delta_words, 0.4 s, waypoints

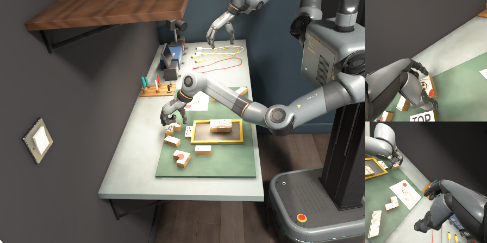R 114 575 1334, 1 100 0, -99 1 -12, 73, tips 17 2 124, 28 91 125, 6 92 125, -17 92 121. L -128 782 1039, 1 100 1, 100 -1 10, 48, tips 17 -2 124, 28 -90 125, 6 -43 74, -13 -40 67. Camera 827, -7 60 80, 99 12 0

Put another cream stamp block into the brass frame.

R right 0 open 1t500500500i500500500m500501500r500500500 L down 8 tipaway 0 close 1t500499500i500501500m500500500r500500500
